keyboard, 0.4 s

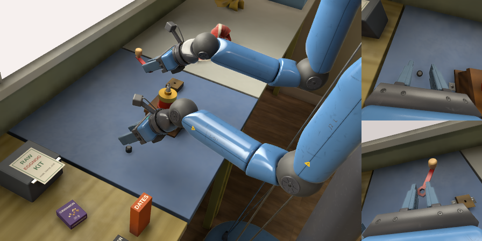R -25 646 1009, -70 61 37, 47 0 88, 23. L -66 745 784, -64 71 31, 44 0 90, 42. Base. Camera 813, 8 65 76, 99 -11 0

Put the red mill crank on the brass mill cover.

R> d53 r13 s55 q1 x23
